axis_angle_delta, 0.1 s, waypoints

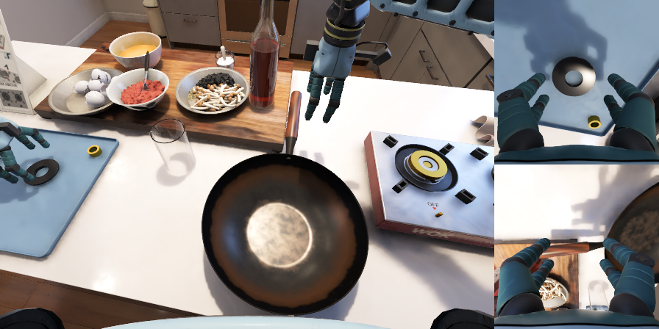R 523 -154 198, 1 1 -100, -98 19 -1, 74, tips 19 -45 131, 19 45 131, -19 45 131, -19 -45 131. L 464 557 56, 0 0 -100, 99 14 0, 88, tips 19 52 131, 19 -52 131, -19 -52 131, -19 52 131. Base. Head 0 55. Camera 126 2 524, 57 0 -82, 0 -100 0

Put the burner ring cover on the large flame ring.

right position: 0.0 0.0 0.0; gripper: 7.3; thumb: 0.0 0.0 0.0; index: 0.0 0.0 0.0; middle: 0.0 0.0 0.0; ring: 0.0 -0.2 0.0
left position: -0.5 0.0 -2.3; rotation: -0.41 0.62 -0.67 0.6; gripper: 8.8; index: 0.0 0.0 0.0; middle: 0.0 0.0 0.0; ring: 0.0 0.0 0.0
base: 0.0 -0.1 -0.1
head: 0.4 -0.2
